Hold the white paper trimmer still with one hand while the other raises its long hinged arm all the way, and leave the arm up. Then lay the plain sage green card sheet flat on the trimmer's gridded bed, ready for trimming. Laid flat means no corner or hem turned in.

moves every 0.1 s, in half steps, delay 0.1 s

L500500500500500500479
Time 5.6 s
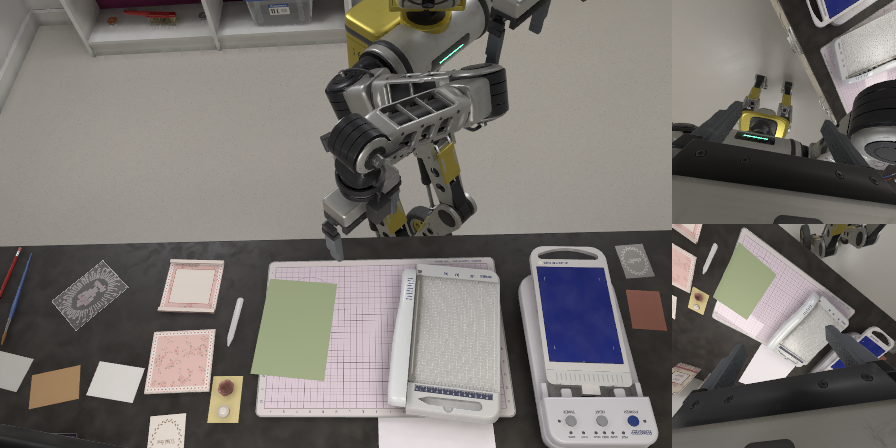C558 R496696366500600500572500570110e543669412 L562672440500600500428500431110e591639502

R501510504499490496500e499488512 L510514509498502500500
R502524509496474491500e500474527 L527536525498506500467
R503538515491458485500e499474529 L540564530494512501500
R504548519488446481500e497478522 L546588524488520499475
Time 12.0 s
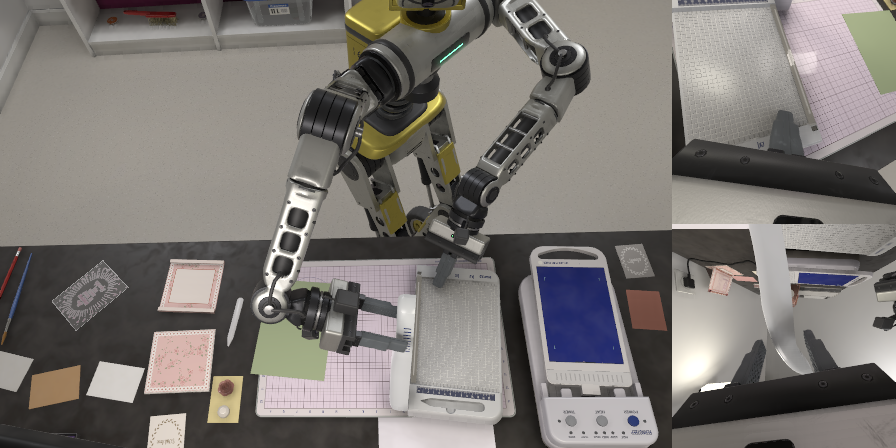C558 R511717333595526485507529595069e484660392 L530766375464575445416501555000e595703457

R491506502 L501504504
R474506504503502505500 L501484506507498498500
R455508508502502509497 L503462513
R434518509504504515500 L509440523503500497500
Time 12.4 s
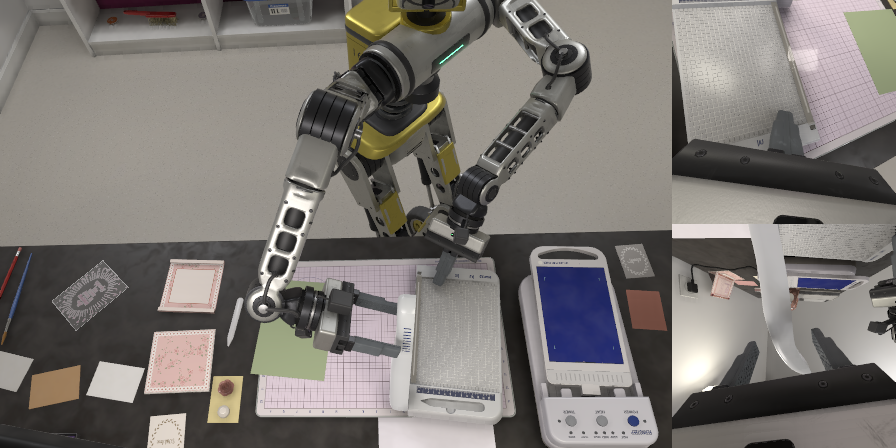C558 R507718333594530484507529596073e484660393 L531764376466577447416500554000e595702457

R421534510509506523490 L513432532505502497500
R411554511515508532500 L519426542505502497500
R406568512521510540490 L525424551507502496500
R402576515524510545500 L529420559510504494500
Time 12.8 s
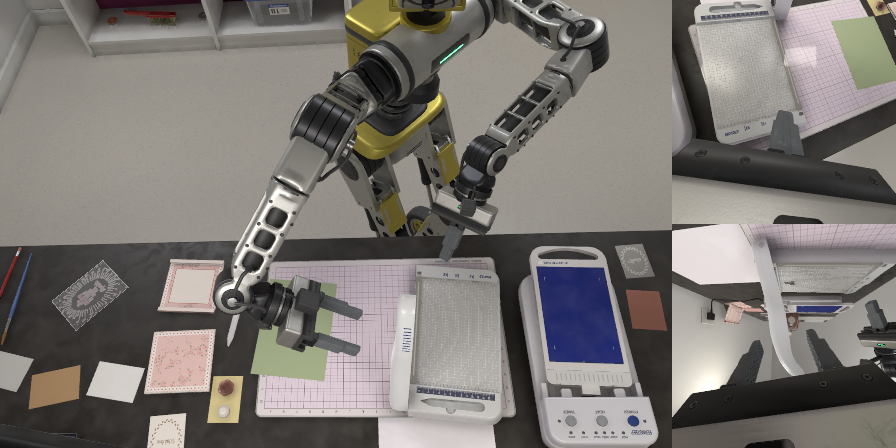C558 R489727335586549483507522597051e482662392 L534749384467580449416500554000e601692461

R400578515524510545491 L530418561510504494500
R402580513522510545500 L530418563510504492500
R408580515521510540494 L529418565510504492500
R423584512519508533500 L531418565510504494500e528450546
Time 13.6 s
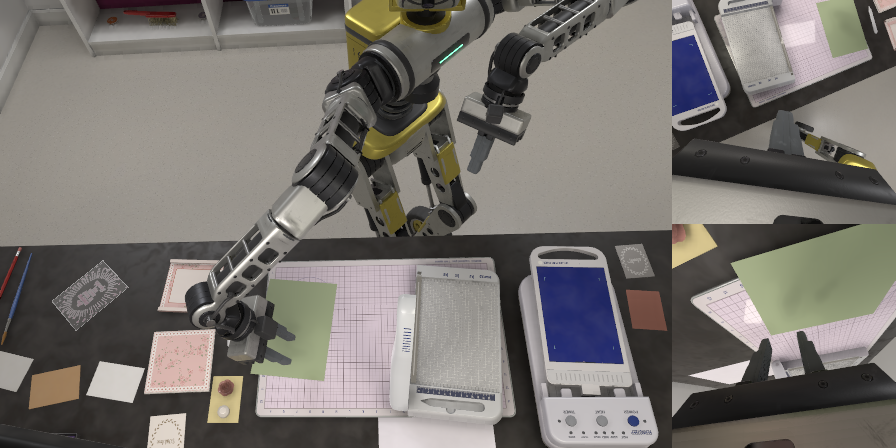C558 R457761340550586494513500599036e481680382 L547714410473588462419501559000e615670479

L502492507
L500500500
R500500500
R500504500
R500526500
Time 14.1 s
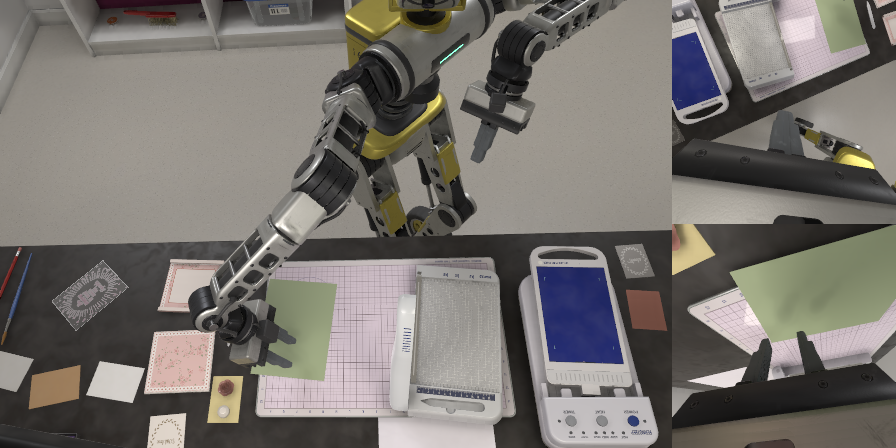C558 R457764340550586494512500599036e481682381 L548712412474589463420501559000e615669481

R500548498
R500548500
R500532502
R504514517e500494502
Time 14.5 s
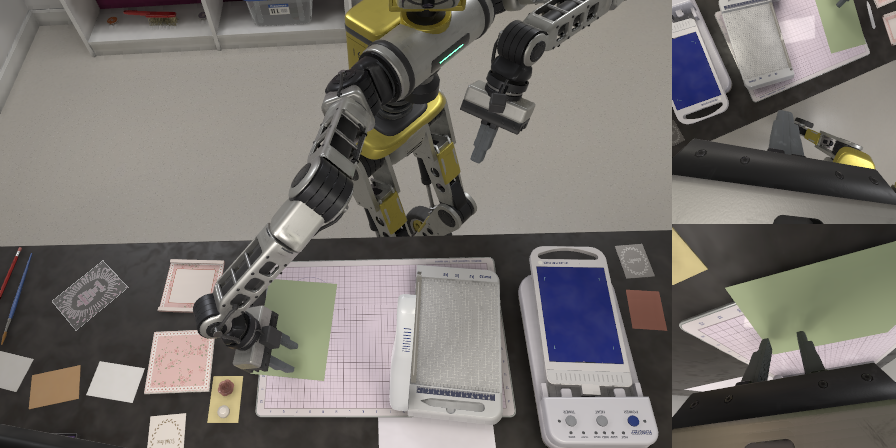C558 R457772340550586494512500599036e479686380 L548712412474589463420501559000e615669481

R508504533500502502500e509478504
R511504554502504500500
R513504571502506500500
R516504578500506500500
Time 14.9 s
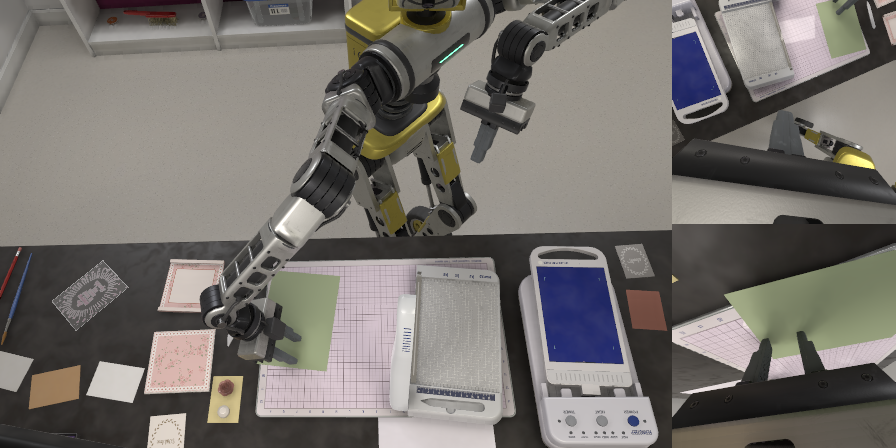C558 R458773347550586493514500599036e480683381 L548712412474589463420501559000e615669481

R517504580500506500500
R517504580502504500500
R517504580502504500500
R518504578502506500500
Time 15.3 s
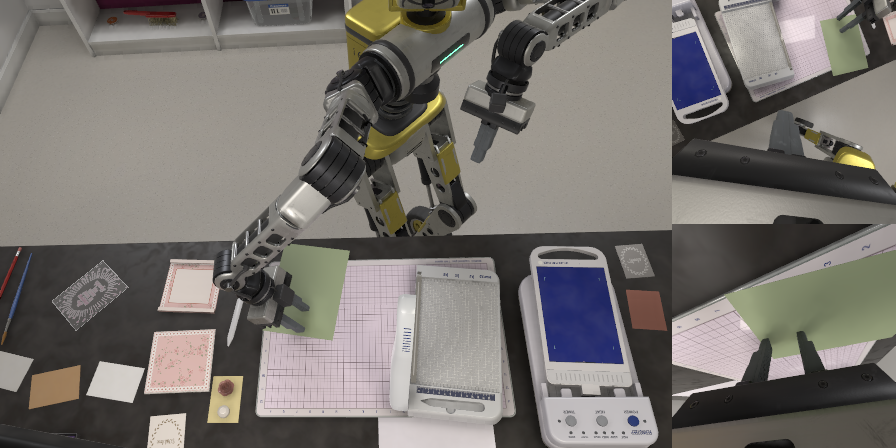C558 R462773364549586491518500598036e485676383 L548712412474589463420501559000e615669481

R516504578502506500500
R513504563500504500500
R509502546
R506488526
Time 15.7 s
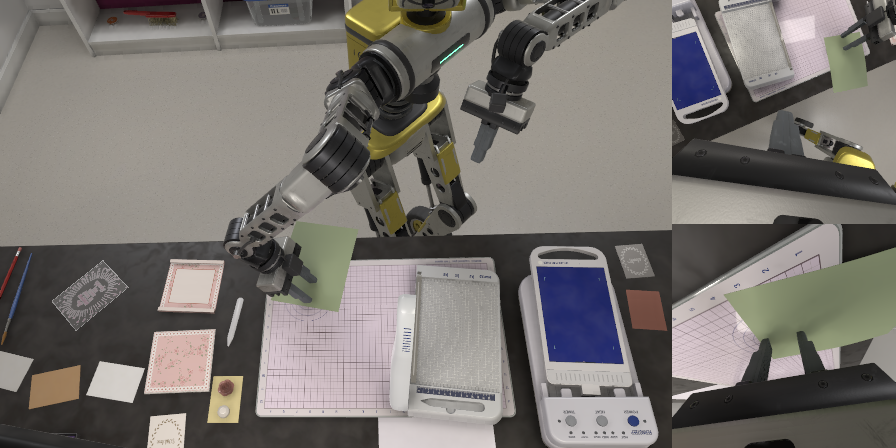C558 R465773379549586489522501598036e486672385 L548712412474589463420501559000e615669481

R500474510498498500505
R485470503480484497500
R470478505463468493506
R459480508449456490500
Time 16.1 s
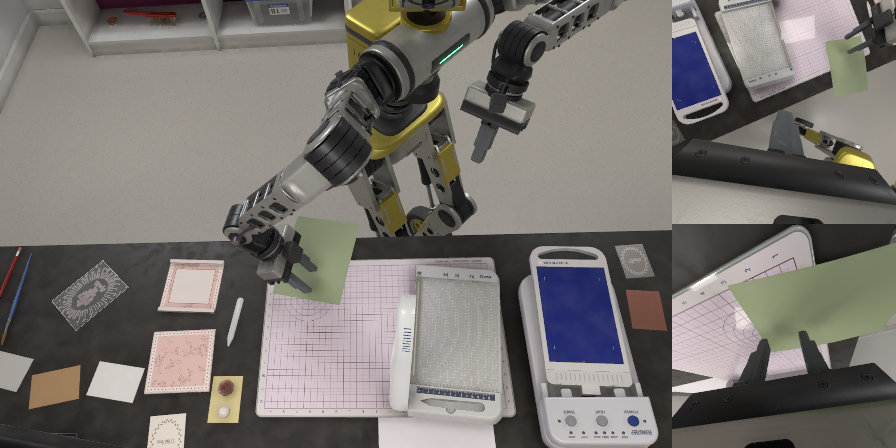C558 R464769382550585486517506598041e485669387 L548712412473589463420501559000e615669481

R452478511441448490506
R453478515436448491500
R455480522436448491505
R461482534439448489500
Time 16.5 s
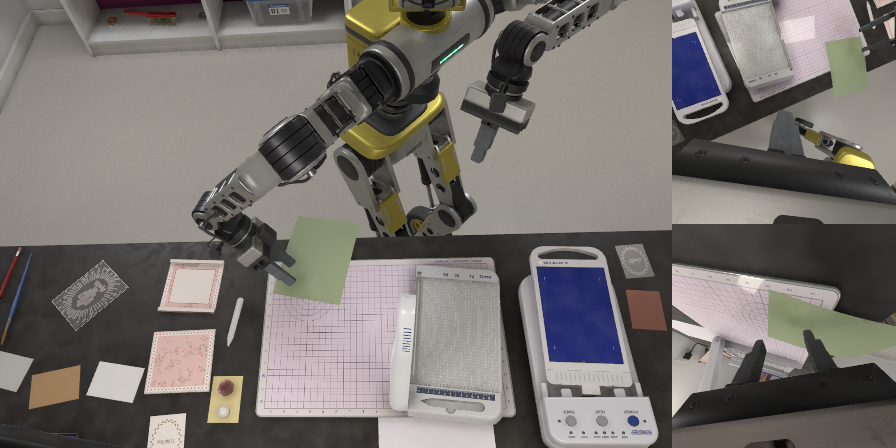C558 R455764385564572473485546587053e467671390 L548712412473589463420501559000e615669481

R468484548441448490500
R477490569443452490500
R486496589447456491500
R496506600452462492500
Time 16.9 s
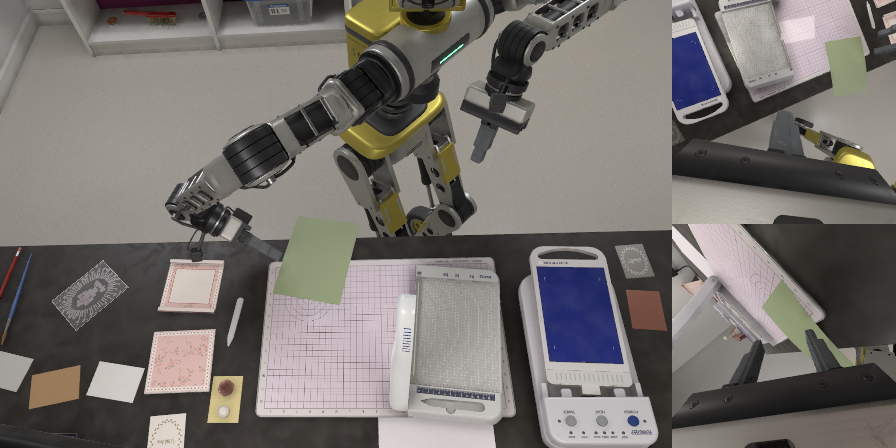C558 R447761395580554472464580549058e451680394 L548712412473589463420501559000e615669481

R503518597460468494503
R505538581472476495500
R502556560482484498500
R501564537492492500500
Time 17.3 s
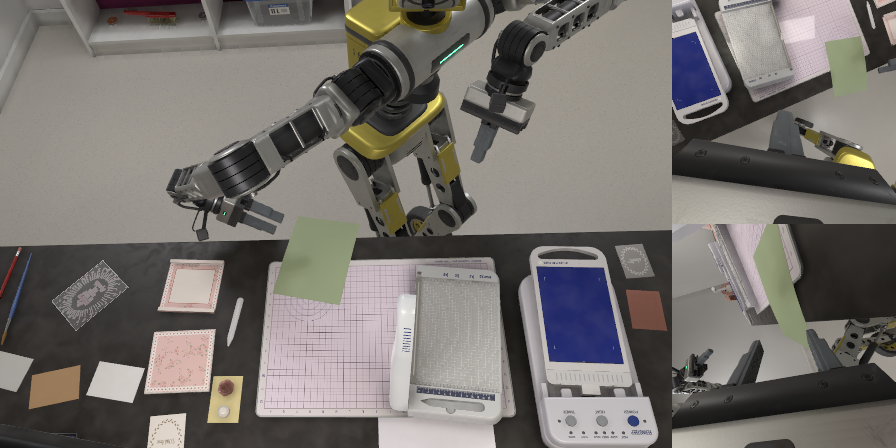C558 R447765415588542478460591514061e442693397 L548712412473589463420501559000e615669481

R501558521
R500536508500498500500
hold
hold
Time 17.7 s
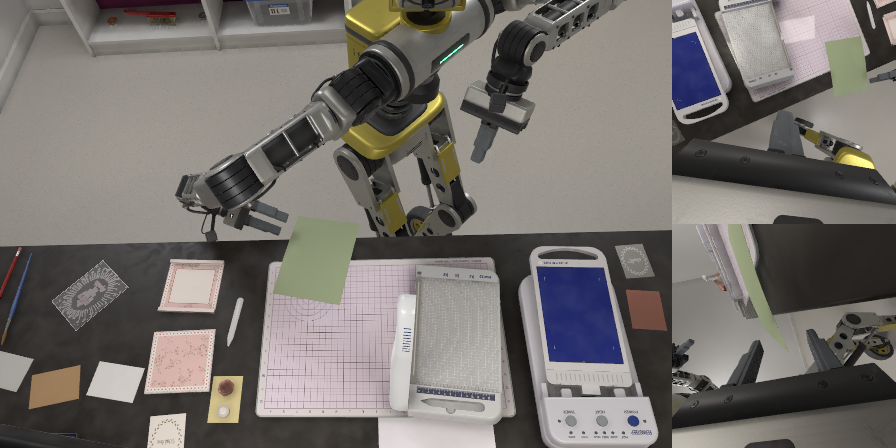C558 R447776421589540479461591509061e438703399 L548712412474589463420501559000e615669481

hold
R525502492
R549504483e516476485
R556502483e518478484
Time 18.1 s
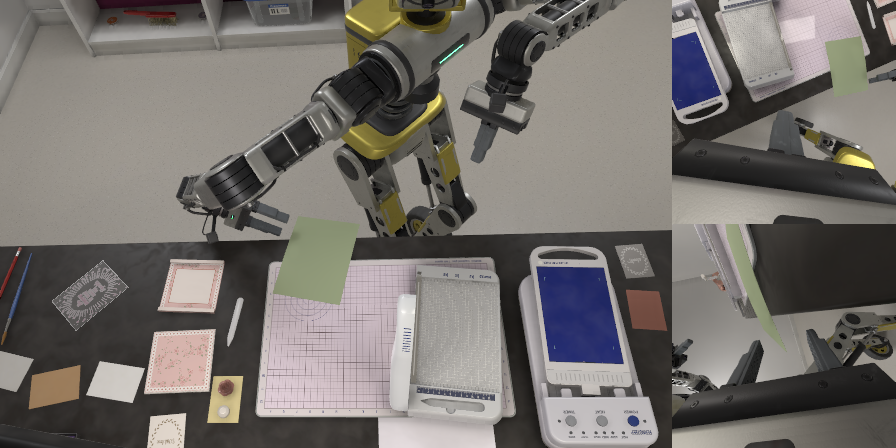C558 R449776420589541480460591509061e438702399 L548712412474589463420501559000e615669481

R546498489500500500489e515482487
R526486494498500491500
R509476498496500481476
R500472500496500476500
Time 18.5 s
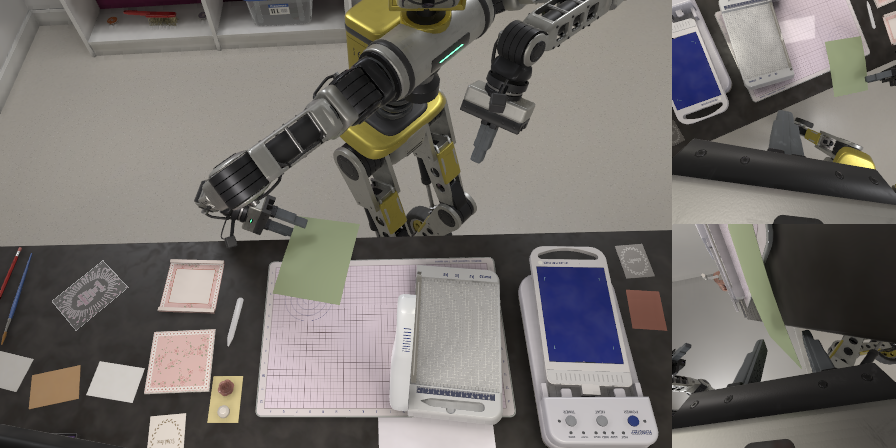C558 R459775418590538479463592508050e441698397 L548712412474589463420501559000e615669481

R498472500495500478474
R500476500496500485500
R500482500
R500486500499500496500
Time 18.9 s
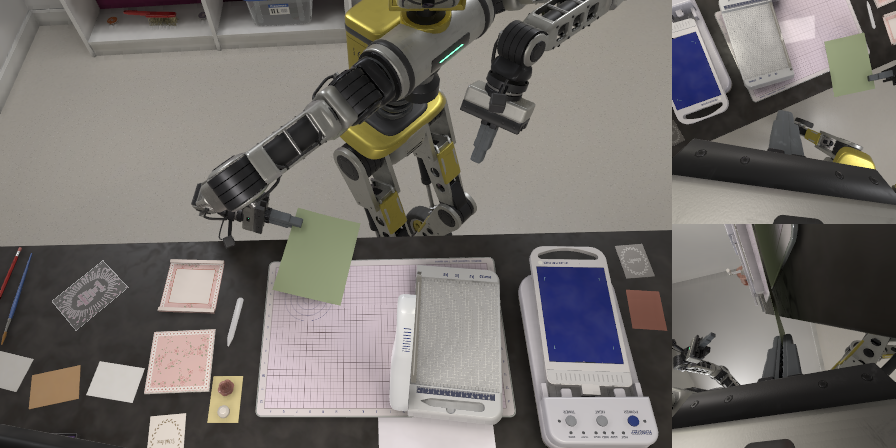C558 R459770418595524479477597505002e440701398 L548712412474589463420501559000e616669481

R500484500497500495500
R500478498489500495500
R499470496481498495500
R500460492472496495500
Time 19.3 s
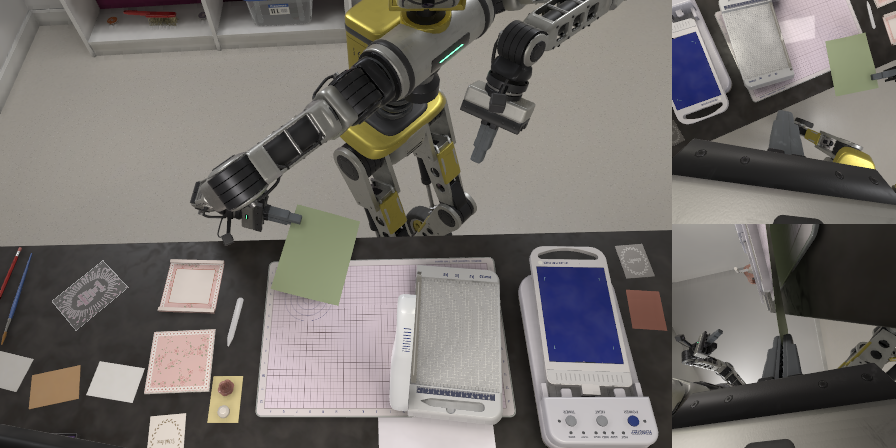C558 R459766417595520478480598501002e440700397 L548712412474589463420501559000e616669481

R503452488466494496500e506468499
R511446480464494495500e505452505
R520444468464494495500e506442510
R534448453468494494500e524442496
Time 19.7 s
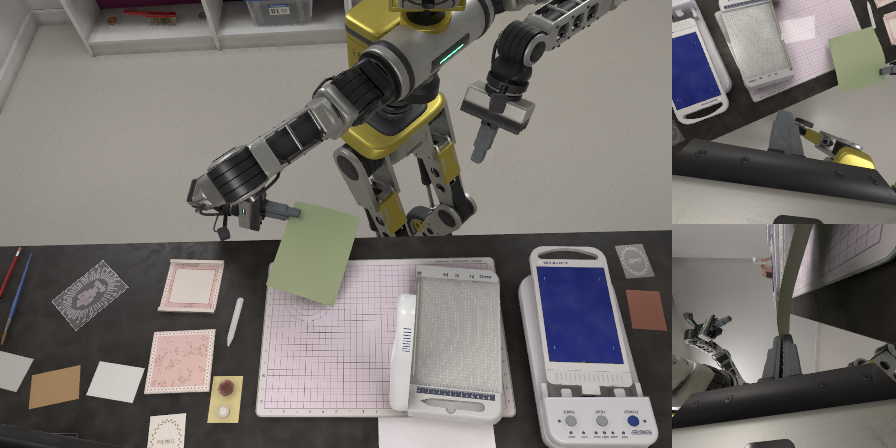C558 R460756415597512478483596478002e441694397 L548712412474589463420501559000e615669481

R545456441474494496500e536450486
R547466442483496496500e536458486
R539474450488498497500e523462497
R521486472492500498500e512476501
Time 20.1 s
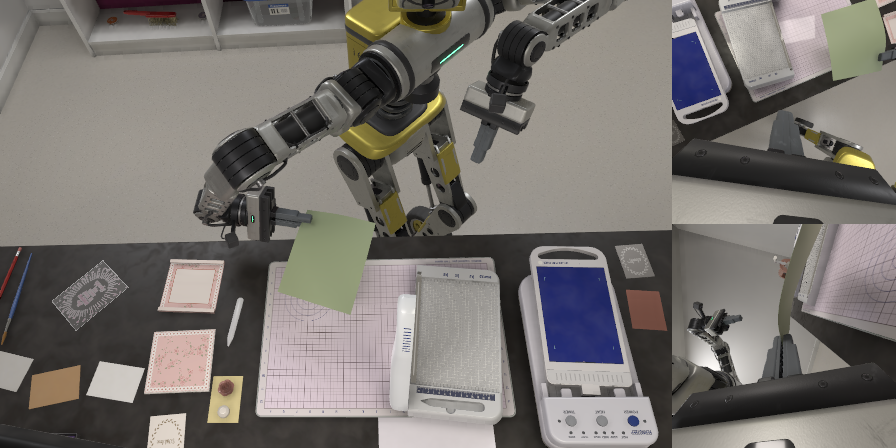C558 R469746403598505480488590459002e448682396 L548712412474589463420501559000e615669481

R506496491 L500500500
hold
R500500500
hold
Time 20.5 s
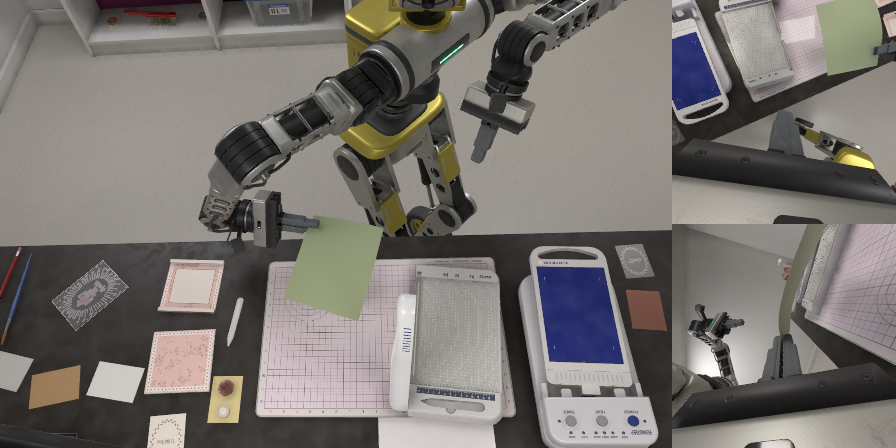C558 R471744399598503480488589456002e449679396 L548712412474589463420501559000e615669481

R504500499 L501502496
R530502487500496500500 L503510478495498503500
R559504471500494500500e522480493 L506518458490496506500
R582506458500494502500e534478488 L510524443488494507500
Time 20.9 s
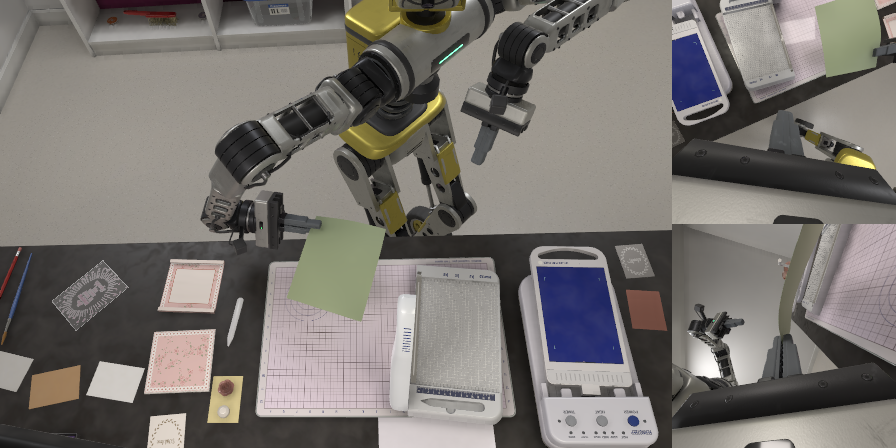C558 R474745398598503481489589456002e450678396 L548713410473588462419501559000e616670480

R595506455500494502500e531478491 L510530433487492509500
R600506454500492500500e524480496 L509530430485492509500
R600506452500494500500e532488487 L511530431485492509500
R598506454500494500500e530494485 L511530431485494509500
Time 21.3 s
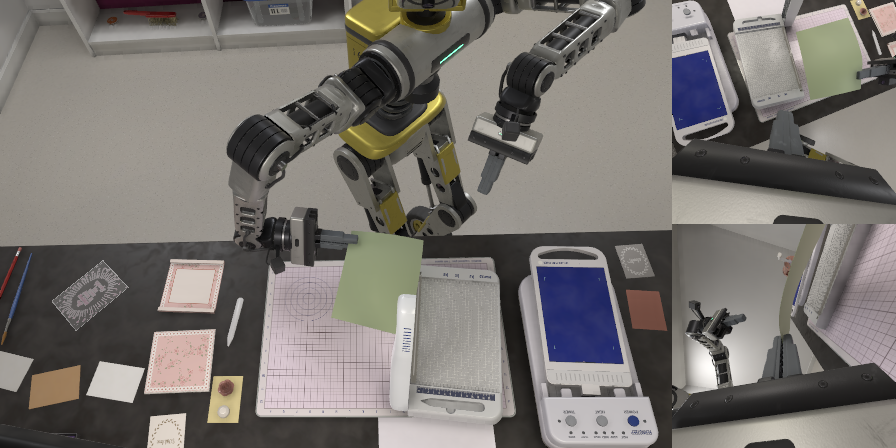C558 R494746389599503487491589455002e456674394 L550719396470583452416501554000e615676476

R597508458 L513532431485494509500
R596506462500498500500 L510534433485492509500
R593506463500498500500 L510534434485492509500
R584508461505500503500 L509538436485494509500
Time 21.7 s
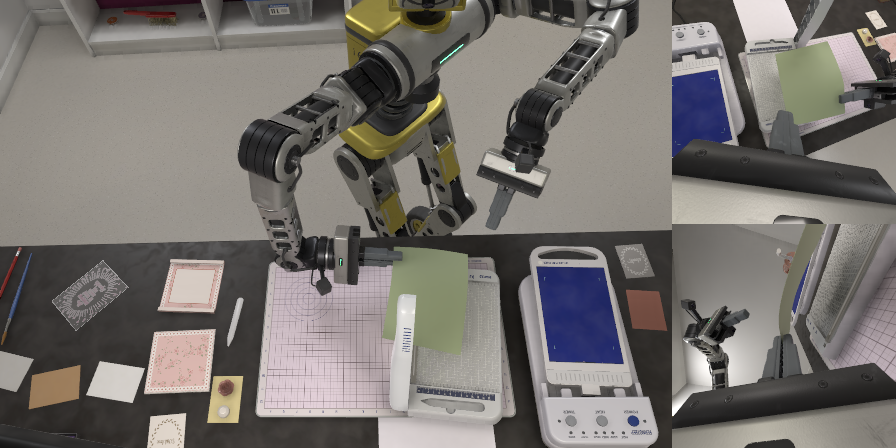C558 R515747380599503490493589455002e460674392 L552726381467575442413501550000e614684471

R568510457511502505500 L508544440488494507500
R538512456521502505500 L506552450490496506500
R509516455529502507500e506508493 L503558462
R495524470531504510500e505504495 L500558473498498501500
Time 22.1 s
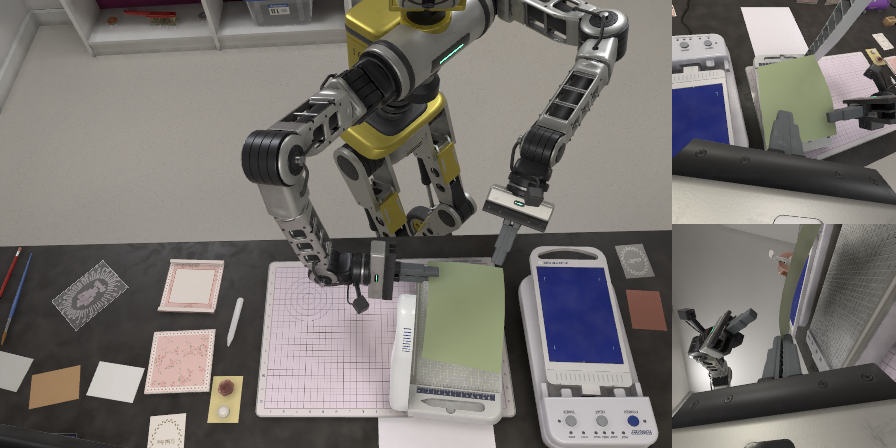C558 R530749371599506491491593464002e461676390 L554735369466568435411500546000e611693466

R493530486530506511500e509502496 L500556484
R495532497530506511500 L499568487
R494534501530504511500 L499582485e482542487
R493532502526504511500 L499580487
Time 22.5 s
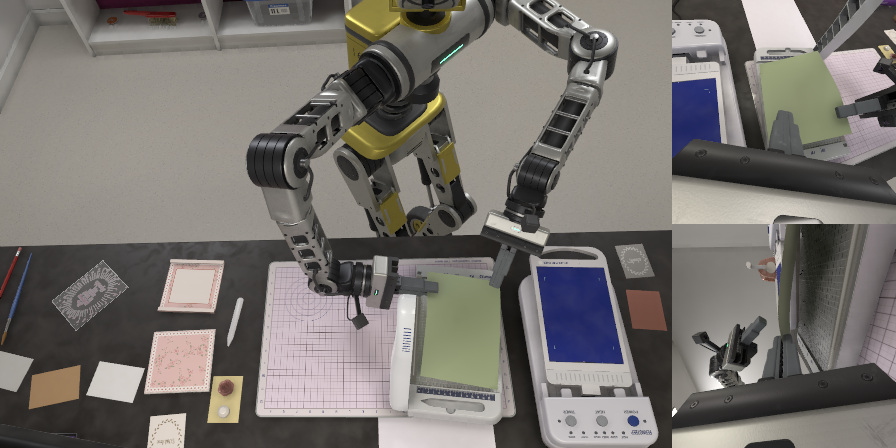C558 R529755367598516490483597486002e463677389 L554749364466567434411500546000e608702463

R495526503522504510518 L500570492
R498514501513502505500 L499552498
R498504501503500503518 L500534500
R494498501 L500516500
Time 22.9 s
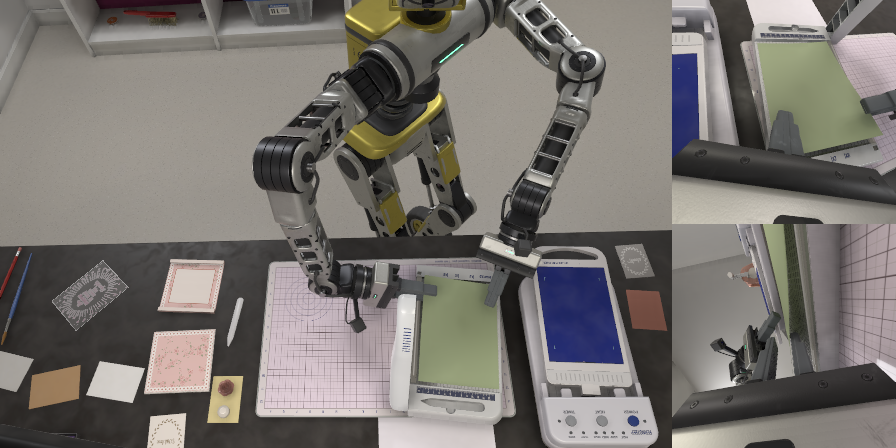C558 R528760367597524491476597502020e465677387 L554764362466567434411500546000e604711461

R487494501
R469492501
R454488503
R445482505
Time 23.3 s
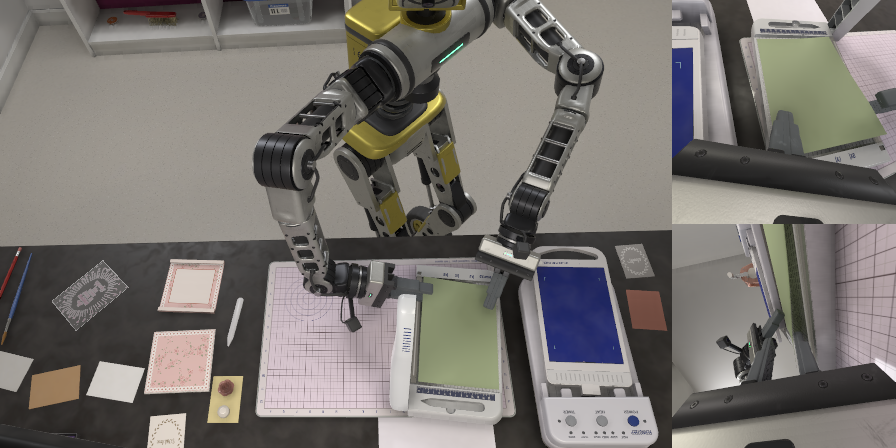C558 R524759368597524491476597502028e465676388 L554766362466566434411500546000e604712461

R445474505500500500512 L500502500
R454472503 L500484500
R462472503500500498530 L501460504502500499510
R460466505 L504438517505500497500
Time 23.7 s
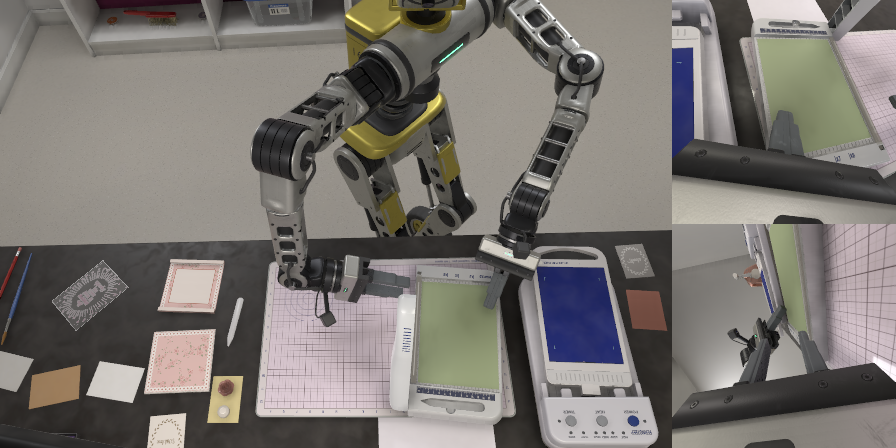C558 R513754369596525491475597502040e466671391 L554765362466567434411500546000e604711461

R453460505500500500519 L506432536512498495533
R452458505 L509430558526498488500
R452458505500500500519e516478510 L509432574537498482540
R452458505e517482508 L511434583542496479500
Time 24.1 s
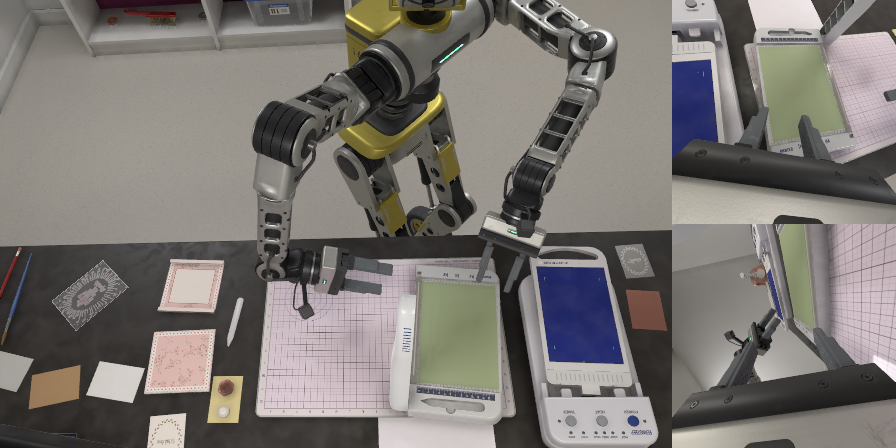C558 R503746370596524491476597502079e467665394 L555751369470575440411500545043e608698463

R452458505500498500512 L512436585545496478537
R458464504 L511440581544498480500
R467472502 L507448572539498483500
R482484500 L504470544525498490500
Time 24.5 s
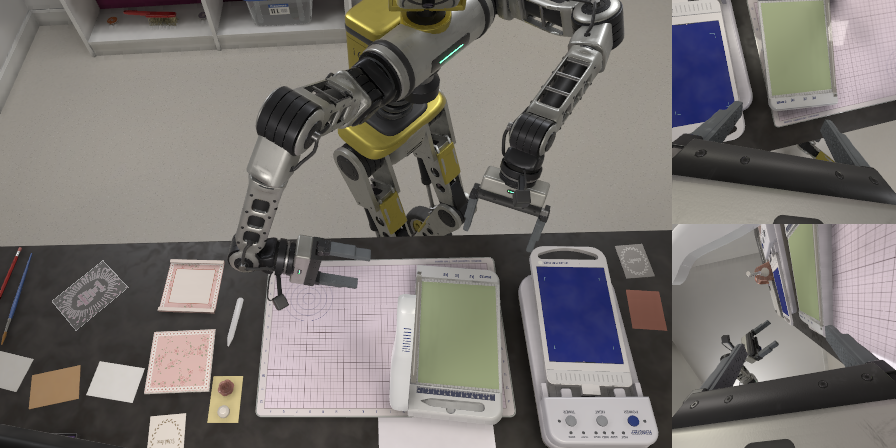C558 R493737371597525491475597502109e469661396 L558737387484593466409500542110e606683466

L503490515
hold
hold
hold
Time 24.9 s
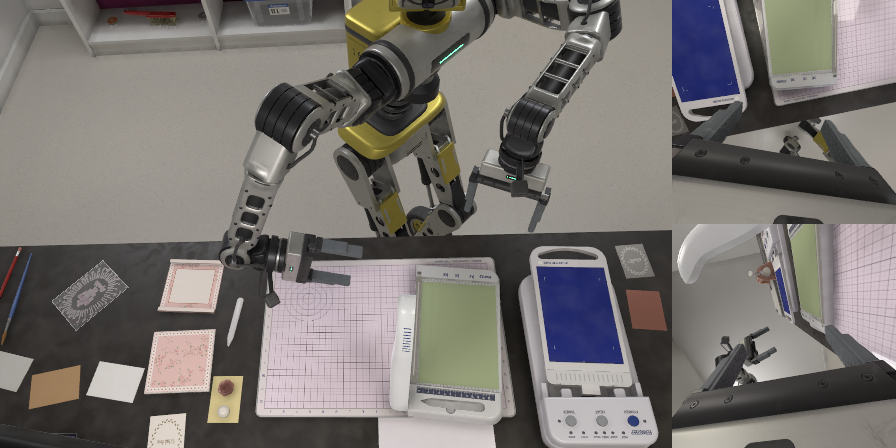C558 R490735371597524491476597502109e469660397 L558733393489597476409500542110e604680466

hold
hold
hold
hold
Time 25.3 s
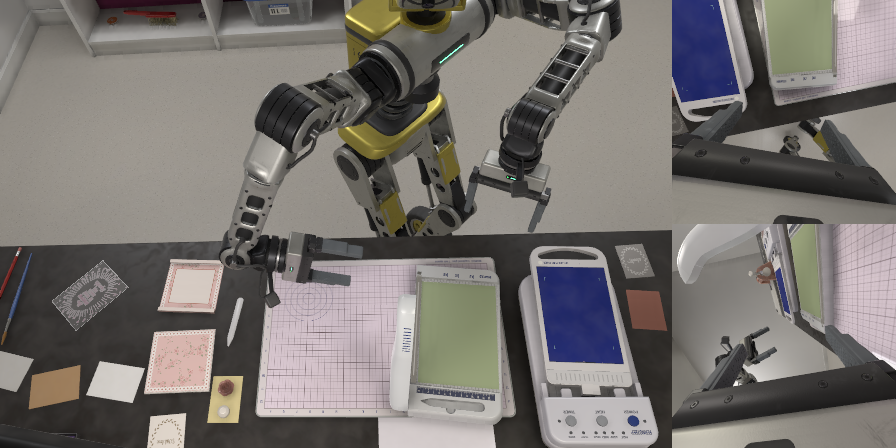C558 R490735371597524491476597502109e469661397 L558733393489597476409500542110e604680466

hold
hold
hold
hold
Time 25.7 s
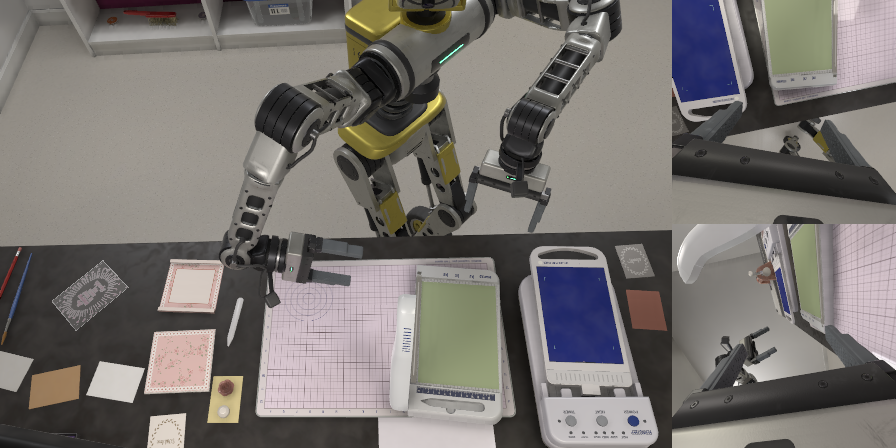C558 R490735371597524491476597502109e469661397 L558733393489597476409500542110e604680466

done
